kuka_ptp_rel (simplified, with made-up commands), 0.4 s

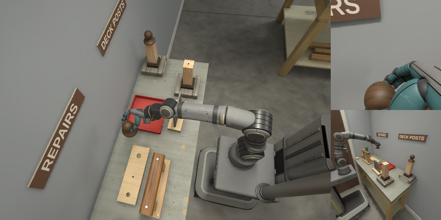R joints -9 5 -13 97 31 23 28, 601 40 1113, 45 61 -64, 80 -59 0, 40, tips 12 13 104, 18 66 105, 4 65 105. Torso joints 473. Base. Camera 319 301 1879, 16 -42 -89, -97 -21 -8

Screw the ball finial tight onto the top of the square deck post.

PTP_REL {A1 2.56, A2 -7.51, A3 -3.07, A4 2.75, A5 -29.64, A6 2.92, A7 32.15}
GRIP(25.2)
SET_index({index_x -0.2, index_y 1.2, index_z 0.1})
SET_middle({middle_x -0.4, middle_y 1.3, middle_z 0.7})
